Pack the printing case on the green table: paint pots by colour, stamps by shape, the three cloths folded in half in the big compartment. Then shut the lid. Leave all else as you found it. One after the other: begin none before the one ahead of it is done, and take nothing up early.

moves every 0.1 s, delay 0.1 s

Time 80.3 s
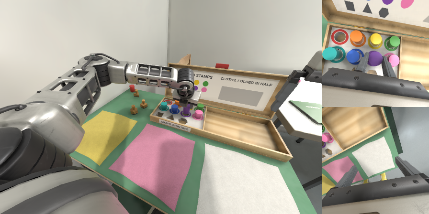C536 R583542295500600500581500441110e604498226 L535583364526585546587500451037e449529337 E536536

L499500500
L499501500
L500502500
L500504500
L500505500
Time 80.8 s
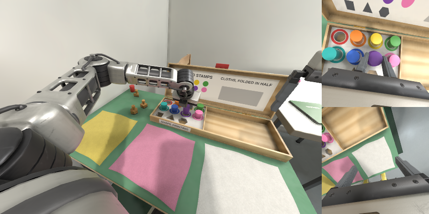C536 R583542295500600500581500441110e604498226 L534584364526585546587500451037e449529337 E536536

L500505500
L500505500
L500505500
L500506500
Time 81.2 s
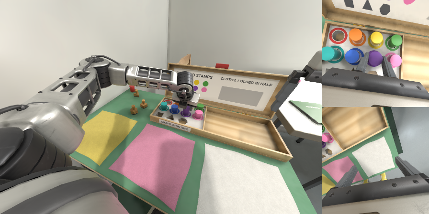C536 R583542295500600500581500441110e604498226 L534586364526585546587500451037e449530337 E536536

L500506500
L500506500
L500505500e502498500
L500505500
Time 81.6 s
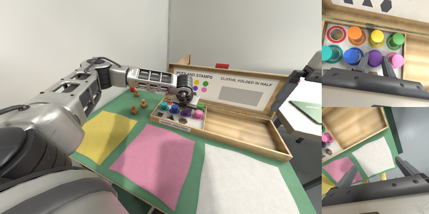C536 R583542295500600500581500441110e604498226 L534589364526585546587500451037e449531337 E536536

L500505500
hold
hold
L500501500500500500510
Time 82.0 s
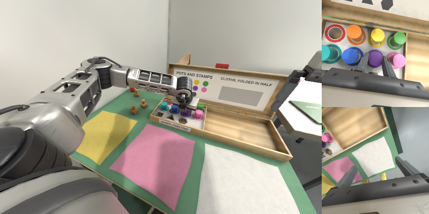C536 R583542295500600500581500441110e604498226 L534590364526585546587500452037e449531337 E536536

hold
hold
hold
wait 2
L500494500
